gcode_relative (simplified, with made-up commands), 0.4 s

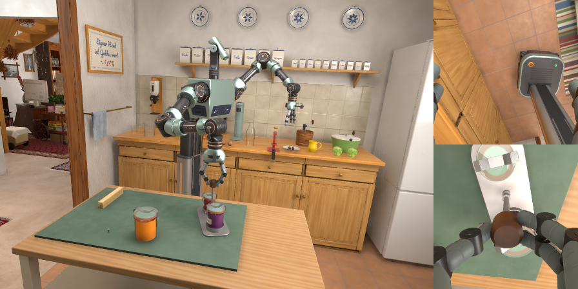R 447 -577 190, 1 0 -100, 83 55 0, 23, tips 0 -21 145, 12 19 146, -12 19 147. L 460 373 344, 0 0 -100, 0 -100 0, 126, tips 0 75 145, 12 -74 147, -12 -74 147. Base. Camera 998 -1461 604, -51 83 -24, 84 53 5

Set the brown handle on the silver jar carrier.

T1 G91 G1 X-0.1 Y-0.1 Z-3.0 A0.0 B0.0 C0.0 S8.5
T2 G91 G1 X0.6 Y0.2 Z-0.3
